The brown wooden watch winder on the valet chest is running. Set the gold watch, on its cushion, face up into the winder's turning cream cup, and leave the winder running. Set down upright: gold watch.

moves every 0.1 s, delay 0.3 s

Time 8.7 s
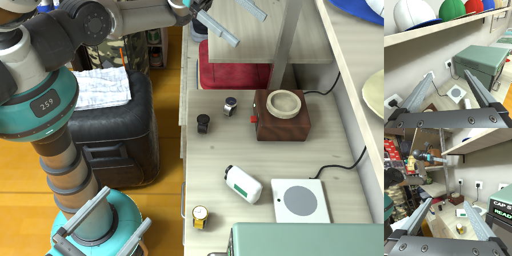C552 R473646322556507583581519444080e389673305 L531615400573530439434510426080e492652475

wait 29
L503505495
L507511489
L512519482
L514526476
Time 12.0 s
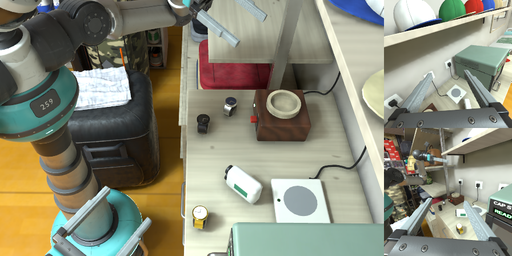C552 R473646322556507583581519444080e389673305 L531615400573530439434510426080e492652475

L513533471
L511537468
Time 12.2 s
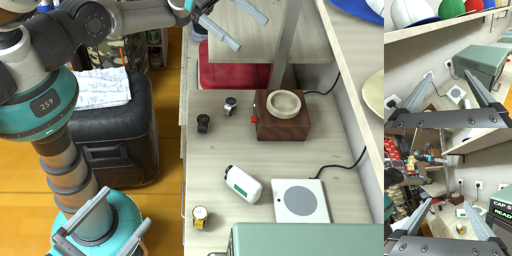C552 R473646322556507583581519444080e389673305 L532617398573530439434510426080e492653475

L506540467
L502542469
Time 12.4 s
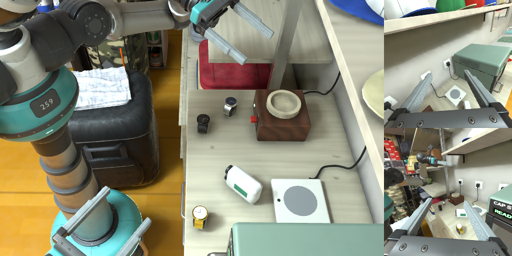C552 R473646322556507583580519444080e389673305 L536623393573530439434510426080e492655474

L497544471500497503500
L494543474501494506500
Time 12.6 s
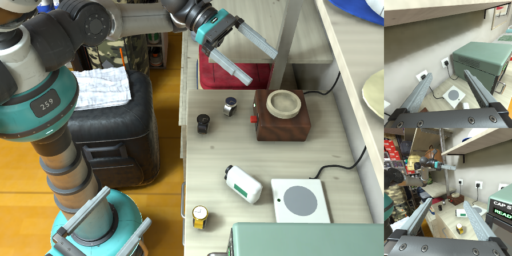C552 R473646322556507582580519444080e389673305 L538631386574530439434510425080e491657473

L493531481501494505500
L494520490501495504500
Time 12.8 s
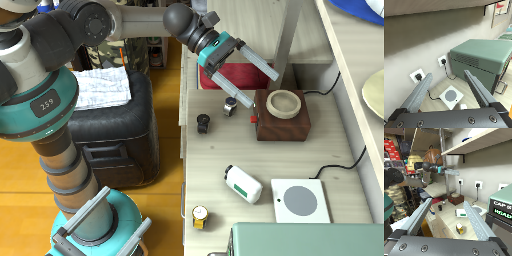C552 R473646322556507582580519444080e389673305 L538640379574530439434510425080e491661470

L495515494501495503500
L494513491501496503500e509493492
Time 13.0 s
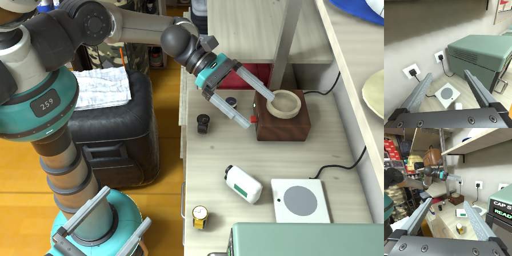C552 R473646322556507582580519444080e389673305 L537649373575533443437508423080e493666464

L494514490501497504500e518468504
L495514493501497504500e522454508
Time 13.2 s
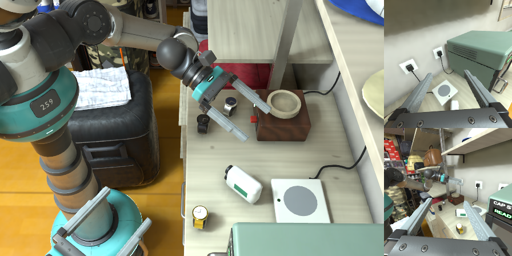C552 R473646322556507582580519444080e389673305 L536654370576536446440507420080e493670460

L495516495501496504500e521454503
L494518496501495505500e517461495
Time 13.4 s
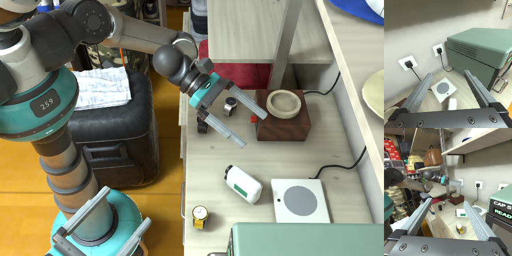C552 R473646322556507582580519444080e389673305 L534657368577538448442506419080e494669457

L494519495501495505500e514470489
L493518494501495505500e511482483
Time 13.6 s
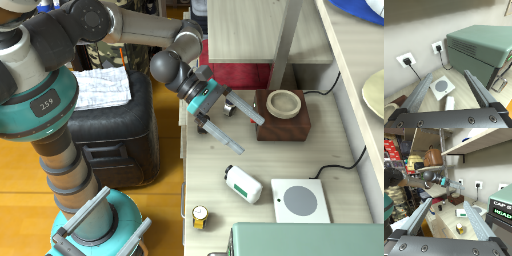C552 R473646322556507582580519444080e389673305 L533659367577540451444505417080e499659459

L492518494501495505500e509490482
L491518493501495505500e507497479
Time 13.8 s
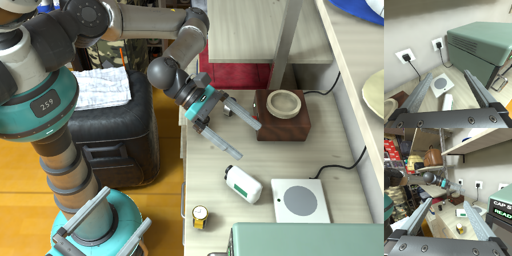C552 R473646322556507583580519444080e389673305 L532663366578542454447505415080e503651458

L486527490501492507500e506508468
L478538485502489509500e505516453
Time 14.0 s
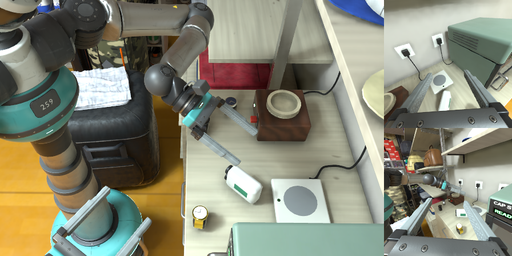C552 R473646322556507583580519444080e389673305 L531666365579545457451503413080e505647454

L473544483503487511500e504512447
L471545485503487511500e501506448
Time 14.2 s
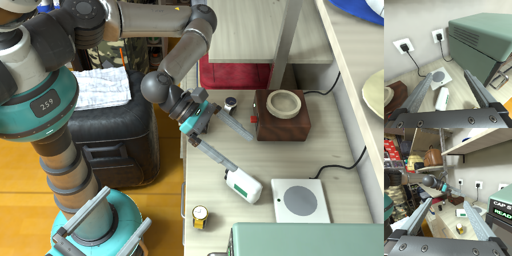C552 R473646322556507583580519444080e389673305 L529670363579547461454502411080e507646450

L470544487502487511500e497504450
L469543487502487510500e494504452
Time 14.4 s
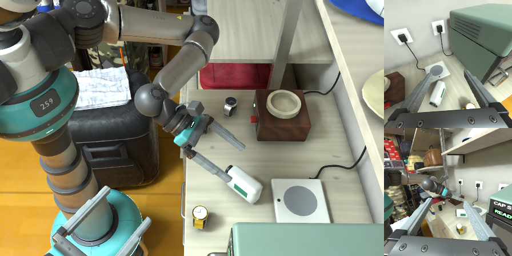C552 R473646322556507582580519444080e389673305 L524678360578553468461501408080e508649440

L471539488502491507500e492503459
L474534490501496504500e492501468
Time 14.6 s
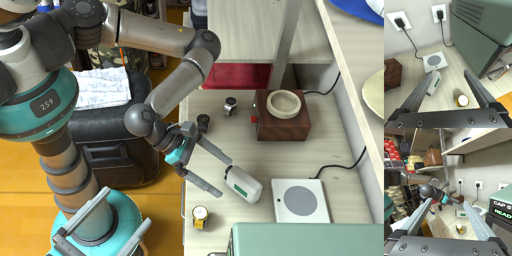C552 R473646322556507582580519444080e389673305 L518688357577560477471500404080e508651429

L481525493e494498477
L487517495e496497484
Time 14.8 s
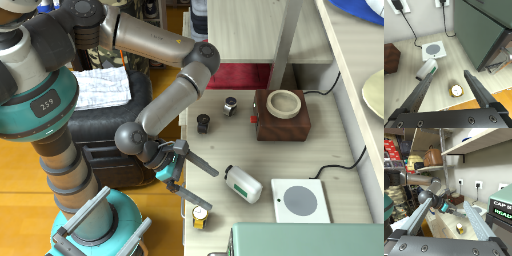C552 R473646322556507582580519444080e389673305 L512697354574565485480500402080e507652418

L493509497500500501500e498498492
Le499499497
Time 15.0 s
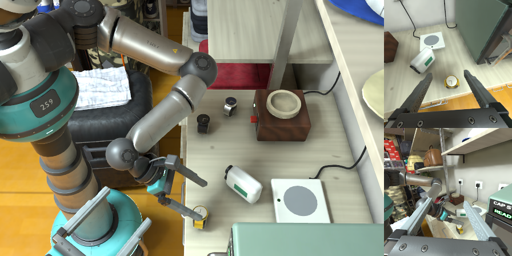C552 R473646322556507582580519444080e389673305 L506705352573567488484501401080e505652411

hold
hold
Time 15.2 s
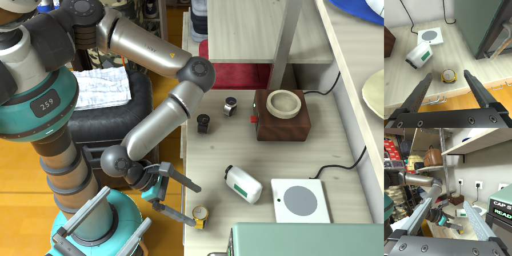C552 R473646322556507583580519444080e389673305 L503708351573568488484500401080e504651407

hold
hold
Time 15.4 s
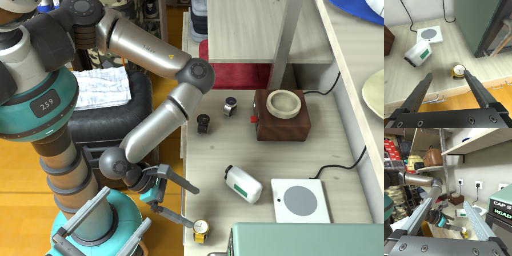C552 R473646322556507583581519444080e389673305 L502709351572568488484500401080e504651406

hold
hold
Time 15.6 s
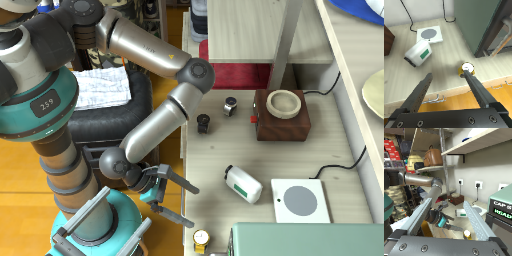C552 R473646322556507583581519444080e389673305 L502709350572568488484500401080e504651406

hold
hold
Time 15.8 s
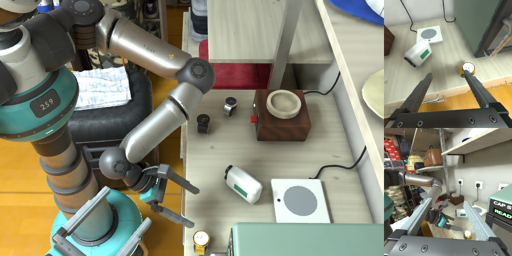C552 R473646322556507583581519444080e389673305 L502709351572568488484500401080e504651406

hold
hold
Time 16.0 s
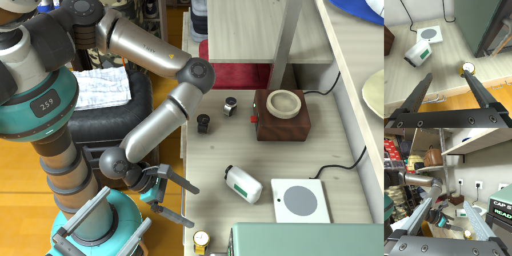C552 R473646322556507583581519444080e389673305 L502709350572568488484500401080e504651406

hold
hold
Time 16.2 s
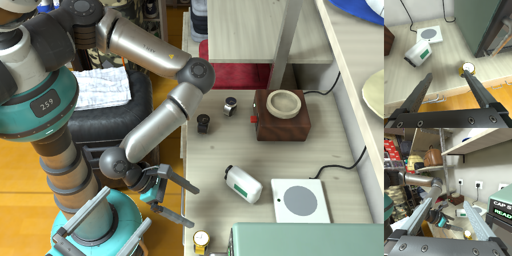C552 R473646322556507583581519444080e389673305 L502709350572568488484500401080e504651406

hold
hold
